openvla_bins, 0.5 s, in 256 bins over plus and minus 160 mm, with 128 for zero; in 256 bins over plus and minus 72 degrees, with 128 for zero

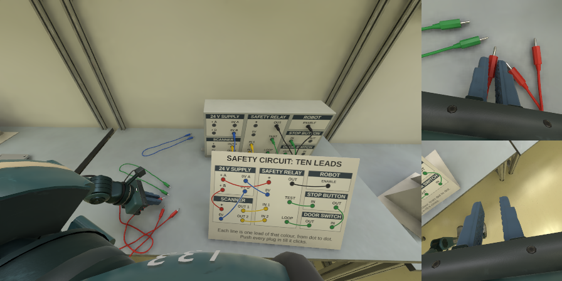R 510 165 147, 19 45 87, 90 27 -34, 22. L -206 225 581, 51 43 75, 51 55 -66, 11. Base. Head 26 40. Camera 582, 0 -77 -64

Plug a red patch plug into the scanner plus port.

128 128 128 128 128 128 52 200 72 131 115 124 109 1 128 128 128 128 128
